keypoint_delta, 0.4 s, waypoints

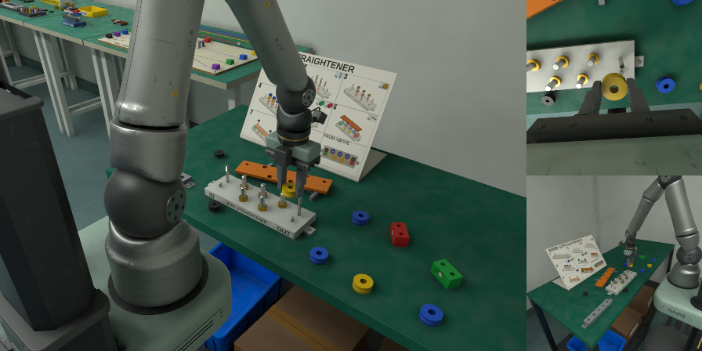R 66 523 770, 0 100 0, 78 0 -62, 36. Base. Camera 627, 1 54 84, 100 -1 0

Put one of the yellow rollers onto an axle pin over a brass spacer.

R402510561506499494491499507
